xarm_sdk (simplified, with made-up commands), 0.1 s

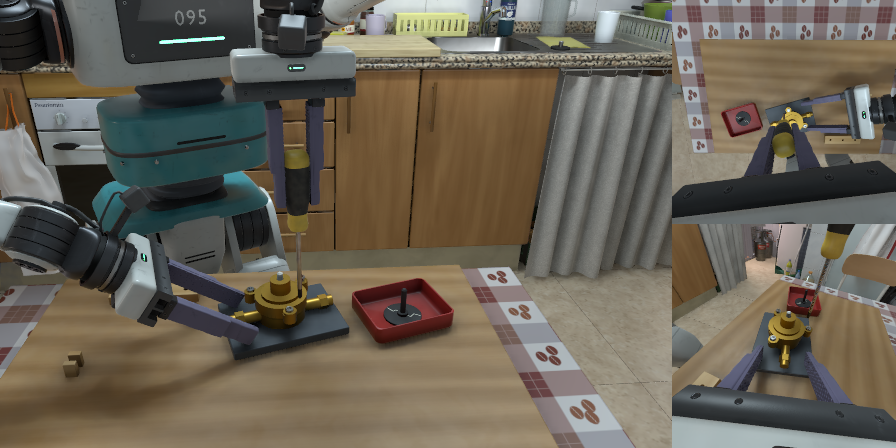R 416 -54 43, 13 79 -60, 99 -16 0, 76. L 463 15 223, 0 0 -100, -29 -96 0, 28. Base. Camera 1007 -244 484, -77 45 -45, 50 87 0
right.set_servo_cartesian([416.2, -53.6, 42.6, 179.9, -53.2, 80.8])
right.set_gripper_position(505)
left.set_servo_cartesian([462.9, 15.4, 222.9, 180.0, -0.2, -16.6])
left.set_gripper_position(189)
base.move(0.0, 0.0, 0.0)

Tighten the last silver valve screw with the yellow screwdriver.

right.set_servo_cartesian([414.6, -55.9, 31.8, 179.8, -51.9, 81.1])
left.set_servo_cartesian([450.0, 36.0, 225.9, 180.0, -0.2, 3.4])
left.set_gripper_position(0)
base.move(-0.2, 0.0, 0.0)
